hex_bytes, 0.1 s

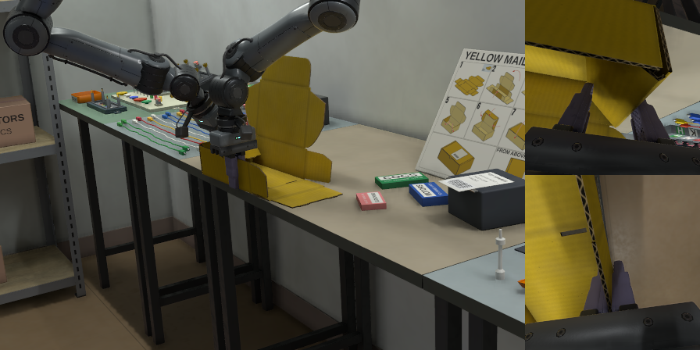R -92 491 1711, 1 100 1, -84 1 -55, 7. L -104 446 1882, 47 83 30, -54 0 84, 50. Base. Camera 1327, -2 27 96, 100 7 0

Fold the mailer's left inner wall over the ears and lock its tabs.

800800800800800800F3380581984A80A7CE7FB780800800800
